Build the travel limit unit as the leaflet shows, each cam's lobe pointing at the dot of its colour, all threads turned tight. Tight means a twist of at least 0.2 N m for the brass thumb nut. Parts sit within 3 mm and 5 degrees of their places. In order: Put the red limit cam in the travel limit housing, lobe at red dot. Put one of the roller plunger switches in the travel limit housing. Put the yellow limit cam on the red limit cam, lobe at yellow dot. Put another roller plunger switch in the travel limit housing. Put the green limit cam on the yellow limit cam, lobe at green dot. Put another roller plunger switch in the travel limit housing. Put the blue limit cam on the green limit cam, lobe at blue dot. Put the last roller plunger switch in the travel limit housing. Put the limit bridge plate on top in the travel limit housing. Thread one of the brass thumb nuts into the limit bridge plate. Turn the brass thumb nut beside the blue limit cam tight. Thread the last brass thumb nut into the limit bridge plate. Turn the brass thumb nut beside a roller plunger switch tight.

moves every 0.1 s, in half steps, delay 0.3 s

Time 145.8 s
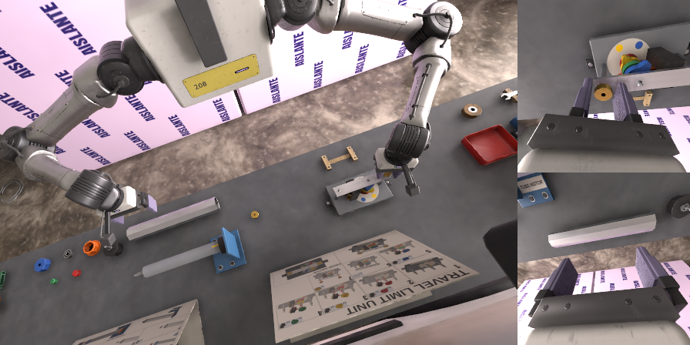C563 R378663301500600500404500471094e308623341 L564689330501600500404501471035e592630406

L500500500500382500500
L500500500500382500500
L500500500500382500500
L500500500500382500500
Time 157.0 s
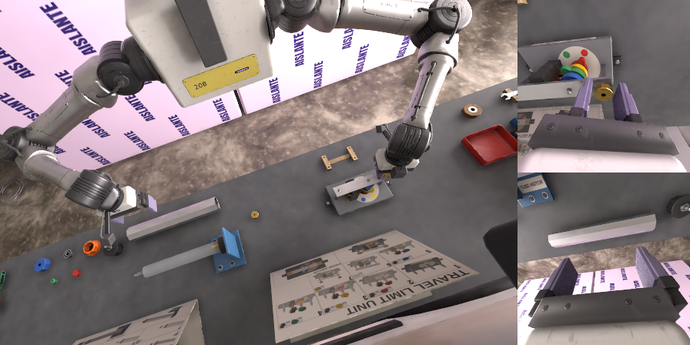C563 R378663301500600500404500471094e308623341 L564690330499600500600501504035e594623404

L500500500500382500500
L500500500501382498500e500502500
L500502500501382498500
L500500497500382500500
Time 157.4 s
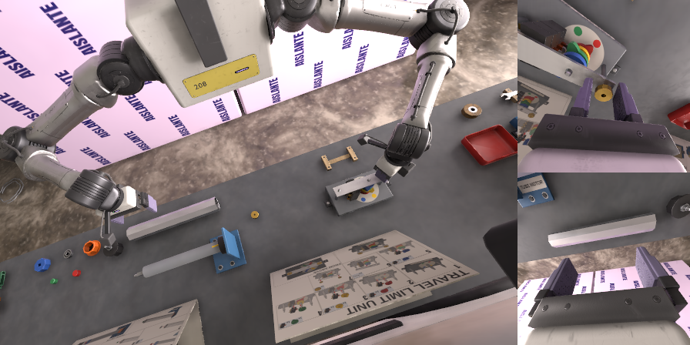C563 R378663301500600500404500471094e308623341 L564690330499600500563501578035e593625405

L500500500500382500500
L500500500500382500500
L500500500500380500500
L500500500500382500500
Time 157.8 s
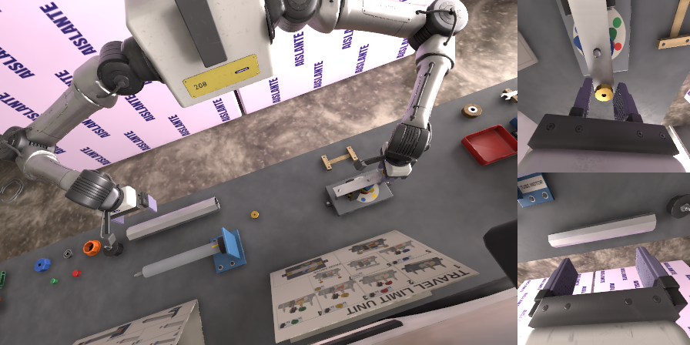C563 R378663301500600500404500471094e308623341 L564690330500600500482500598035e593626405

L500500500500382500500
L500500500500382500500e499504502
L500500500500382500500
L500498500500382500500
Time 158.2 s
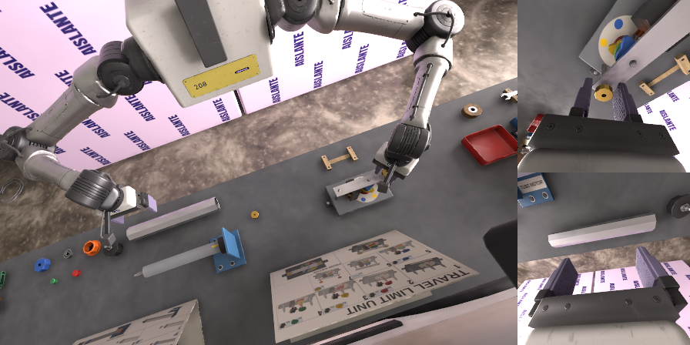C563 R378663301500600500404500471094e308623341 L564690330500600500413500550035e592628405

L500500500500382500500
L499502502500382500500
L500500500500382500500
L500500500500382500500
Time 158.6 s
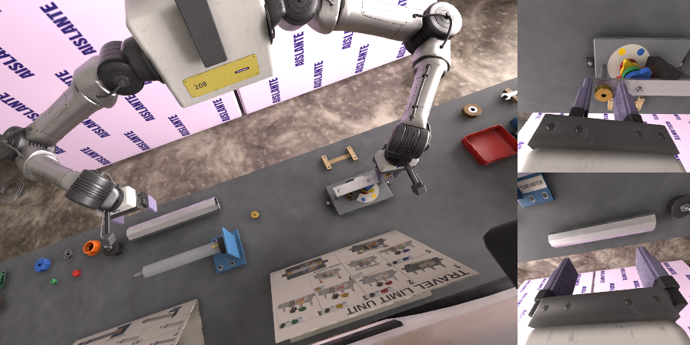C563 R378663301500600500404500471094e308623341 L564690330500600500406500466035e592630406

L500500500500382500500e497506500
L500500500500382500500
L501498498500382500500
L500500500500388500465
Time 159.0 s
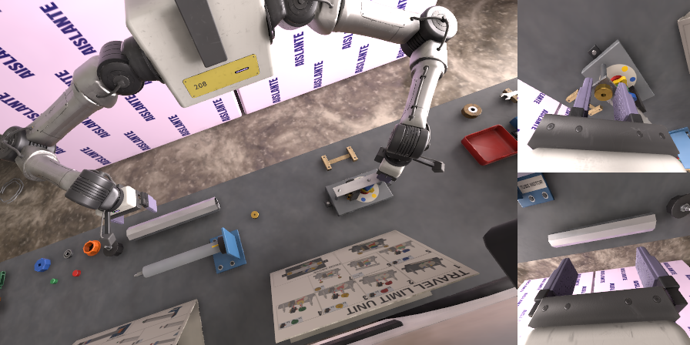C563 R378663301500600500404500471094e308623341 L564690330500600500465500406035e591632406

L499502502500424500500
L499500502500466500500
L500500500500490500500
hold
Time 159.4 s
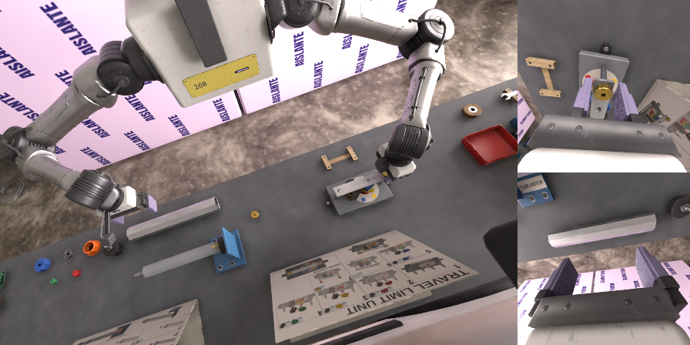C563 R378663301500600500404500471094e308623341 L564690330500600500547500412035e590635407

hold
hold
hold
hold
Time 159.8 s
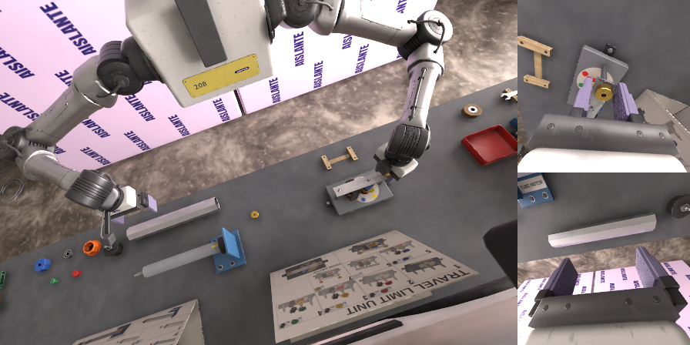C563 R378663301500600500404500471094e308623341 L564690330500600500551500414035e590635407

hold
hold
L500500500500548500500
L500500500500596500500
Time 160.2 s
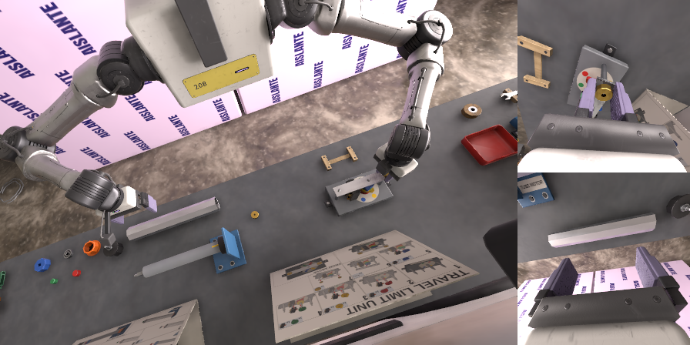C563 R378663301500600500404500471094e308623341 L564690330500600500551500414026e590635407

L500500500500618500500
L500500500500618500500
L500500500500618500500
L500500500500620500500
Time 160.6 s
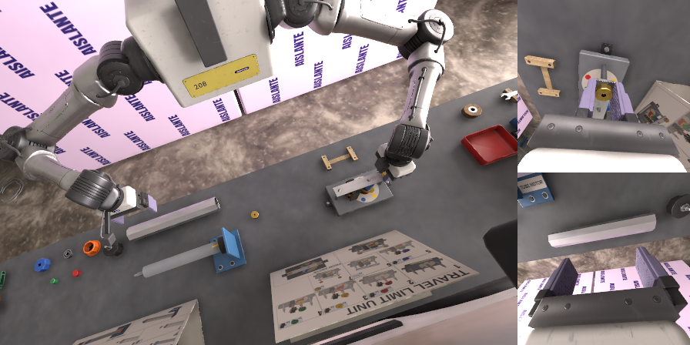C563 R378663301500600500404500471094e308623341 L564690330500600500498500400026e591633407

L500500500500620500500e507482495
L500500500500618500500
L500500500500618500500
L500500500500620500500
